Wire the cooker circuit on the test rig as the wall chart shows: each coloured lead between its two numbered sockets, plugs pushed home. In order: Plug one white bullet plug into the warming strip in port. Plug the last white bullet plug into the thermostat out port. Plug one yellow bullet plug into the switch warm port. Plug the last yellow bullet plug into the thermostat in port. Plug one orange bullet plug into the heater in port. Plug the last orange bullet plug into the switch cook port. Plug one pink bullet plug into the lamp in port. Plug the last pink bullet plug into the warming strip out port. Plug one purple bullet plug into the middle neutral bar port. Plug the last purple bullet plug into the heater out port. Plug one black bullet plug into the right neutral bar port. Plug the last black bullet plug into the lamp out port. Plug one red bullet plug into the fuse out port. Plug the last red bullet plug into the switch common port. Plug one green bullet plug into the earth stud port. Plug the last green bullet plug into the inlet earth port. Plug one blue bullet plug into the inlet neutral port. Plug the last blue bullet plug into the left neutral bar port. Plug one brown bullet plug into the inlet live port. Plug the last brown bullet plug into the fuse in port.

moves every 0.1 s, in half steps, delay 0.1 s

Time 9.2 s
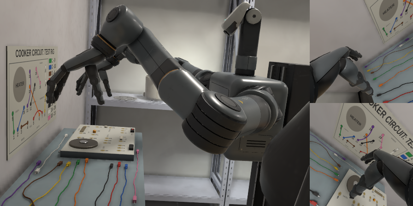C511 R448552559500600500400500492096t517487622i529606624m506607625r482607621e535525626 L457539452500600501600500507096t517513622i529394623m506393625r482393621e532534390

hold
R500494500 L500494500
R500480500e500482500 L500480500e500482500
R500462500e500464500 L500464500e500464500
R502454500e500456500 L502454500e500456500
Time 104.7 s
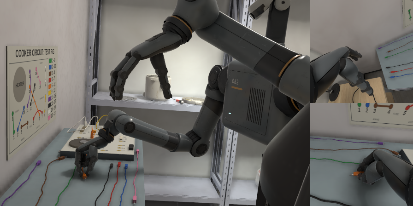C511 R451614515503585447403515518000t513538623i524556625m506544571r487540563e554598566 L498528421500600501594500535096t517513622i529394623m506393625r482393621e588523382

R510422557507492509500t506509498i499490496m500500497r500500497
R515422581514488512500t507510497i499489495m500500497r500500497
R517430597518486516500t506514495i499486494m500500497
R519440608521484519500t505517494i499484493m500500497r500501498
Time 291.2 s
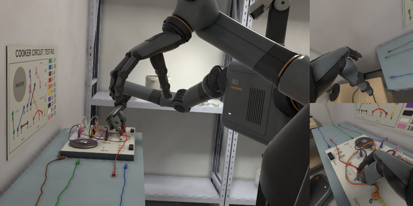C511 R470606623544580460420514441000t517534623i524556624m506544574r487540566e542562613 L498528421500600501594500535096t517513622i529394623m506393625r482393621e588523382

Rt503521492m500500497r500500497
Ri498480490m500500497r500500497
Rt505520493m500500497r500500497
Rm500500497r500500497
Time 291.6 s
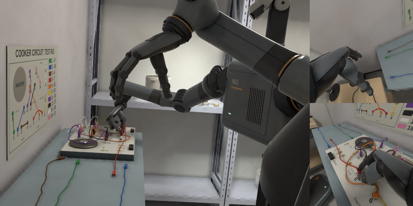C511 R470606624544580460420514441000t514536622i524555624m506544570r487540562e542562613 L498527421500600501594500535096t517513622i529394623m506393625r482393621e588523382

hold
Rt506520492m500500497r500501497
hold
Rt507520492m500500497r500501498
R500500498502500500500t507524490i498477488r500501499
R499500496506500501500i498476488m500501498r500501499
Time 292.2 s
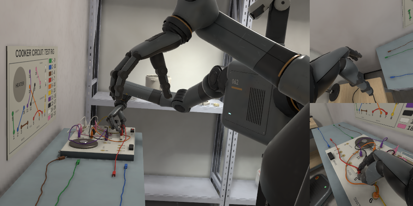C511 R470606624544580460420514441000t515536622i524555624m506544565r487541558e542562613 L498527421500600501594500535096t517513622i529394623m506393625r482393621e588523382

R499502496506500503500i498476487r500501499
R502506498504500501500t507525489
R502510498
R500514498
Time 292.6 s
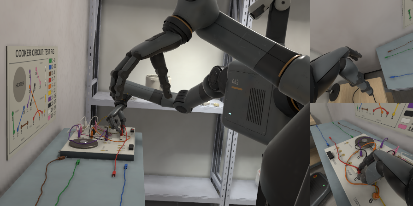C511 R471606623543582463420515441000t515536622i524555624m506545563r486543556e544563614 L498527421500600501594500535096t517513622i529394623m506393625r482393621e588523382

R500518500
R502520500
R502522500
R502524500
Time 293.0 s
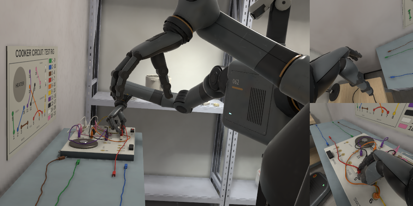C511 R471607623543582463420515441000t515536622i524555624m506545563r486543556e544563614 L498527420499600501594500535096t517513622i529394623m506393625r482393621e588523382

R502524498
R502522498
Rt505525490i498476487
hold
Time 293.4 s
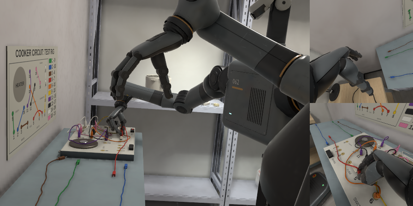C511 R471608623543583463420515441000t515536622i524554624m506545563r486543556e544563613 L498527420499600501594500535096t517513622i529394623m506393625r482393621e588523382

R502518500
R502514500
R502508500
R500502500
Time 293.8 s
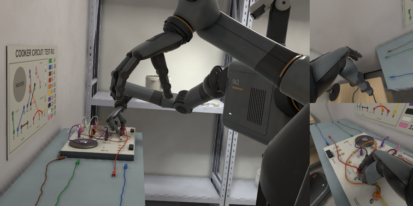C511 R471608623543582463420515442000t513536622i524554623m506545563r486543556e544563613 L498528420500600501594500535096t517513622i529394623m506393625r482393621e588523382

R500500500
hold
hold
Rt506519493i499482491
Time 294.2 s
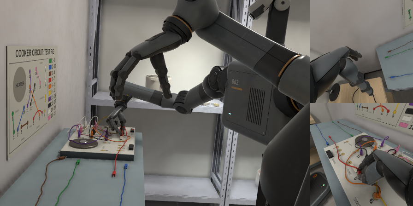C511 R471608623543582463420516442000t513536622i524554623m506545563r486543556e544563614 L498527421500600501594500535096t517513622i529394623m506393625r482393621e588523382

Rt502506498i499494497
Rt500499500i500501500
Rt500499500i500501500
Rt500499500i500501500
Rt500498500i500502500
Ri500502500
Rt501498500i500502500
Rt501499500m500500501r500500501
Rt502499501i500503501m500499505r500499505
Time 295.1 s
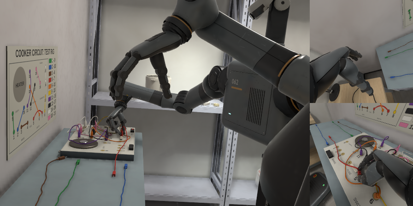C511 R471608623543582463420515441003t512532622i525558624m506545563r486543556e544563613 L498528421500600501594500535096t517513622i529394623m506393625r482393621e588523382

R500496500t503499501i500503501m500500506
R498476502i500503501m500500506r500499505
R496450501500502500500t502500500m500500506r500499505
R493432481502508500500t501500500m500499505r500499505e529482522
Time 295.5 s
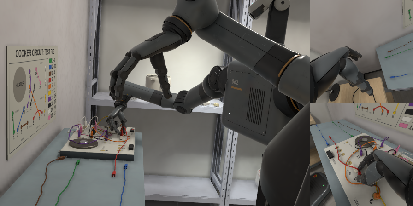C511 R470606623543582463420516441006t515530623i525561625m506545569r487542561e544563614 L498528421500600501594500535096t517513622i529394623m506393625r482393621e588523382

R496428452502516500500i500501500e550492526
R501444417500524502500
R504466393500528502500
R506486380500530500500
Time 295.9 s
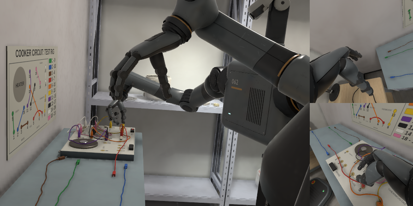C511 R469592613538583460414516451006t516530623i525562625m506544574r487541566e553563618 L498527421500600501594500535096t517513622i529394623m506393625r482393621e588523382

R506498378500532500500
R506506378500532502500
R508510378500532502500
R510512378500532502500
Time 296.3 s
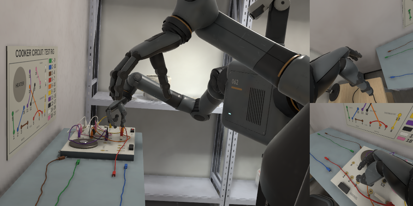C511 R471591587528584453405516472006t516530623i525563625m506544574r487541566e566572615 L498528421500600501594500535096t517513622i529394623m506393625r482393621e588523382

R508516378500532502500
R508522378500532500500e517540463
R508526378500530500500e506546455
R506530382500530502500
